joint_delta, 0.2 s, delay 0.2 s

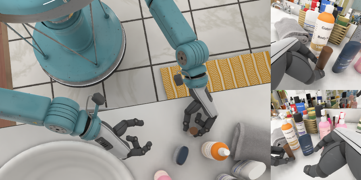R joints 66 -3 -77 69 33 -33 86, 537 224 103, -13 75 -65, 98 18 0, 27, tips 15 18 124, 15 75 125, 6 43 74. L joints 6 11 19 100 33 -37 45, 551 363 25, 63 -53 -56, -64 -77 0, 6, tips 15 -32 123, 17 -62 124, 6 -44 68. Torso joints 243. Camera 547 215 863, -17 1 -99, 19 98 -2

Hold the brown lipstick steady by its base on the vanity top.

R500500500500500500500488t500502500i500499500m500500500 L458481425578361506640494t503471488i504529486m500500496
